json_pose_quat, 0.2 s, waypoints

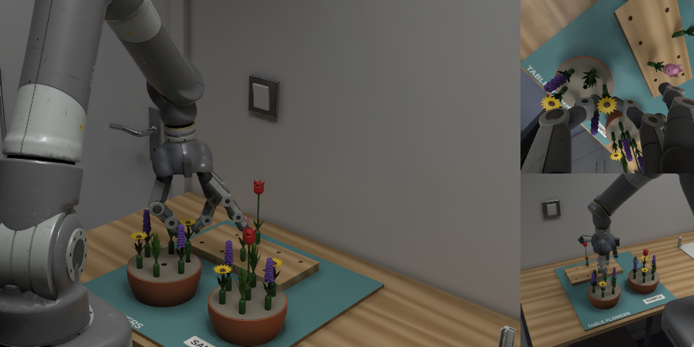R 514 237 1037, 5 -7 -100, 86 -50 7, 13, tips 0 -22 175, 30 95 176, 0 14 176, -30 100 174. Base. Camera -396 -878 1724, 65 66 -37, 72 -69 3
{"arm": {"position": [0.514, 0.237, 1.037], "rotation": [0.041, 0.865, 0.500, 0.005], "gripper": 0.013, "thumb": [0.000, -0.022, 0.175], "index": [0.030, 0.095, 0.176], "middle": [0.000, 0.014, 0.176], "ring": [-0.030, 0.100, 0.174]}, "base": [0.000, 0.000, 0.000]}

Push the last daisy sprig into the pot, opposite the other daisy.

{"arm": {"position": [0.514, 0.237, 1.036], "rotation": [0.040, 0.865, 0.500, 0.006], "gripper": 0.000, "thumb": [0.000, -0.001, 0.165], "middle": [0.000, -0.014, 0.163], "ring": [-0.030, 0.099, 0.174]}}
